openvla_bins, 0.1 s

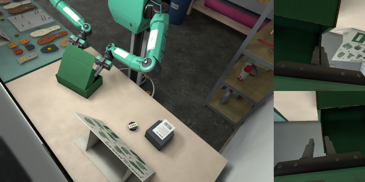R -452 -254 1232, -48 84 -24, 88 46 -15, 30. L -266 -105 1168, -50 81 -31, 86 44 -24, 2. Base. Camera 987, 11 -64 -76

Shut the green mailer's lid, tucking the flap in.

125 123 124 142 122 127 69 128 128 128 128 128 128 0 128 128 128
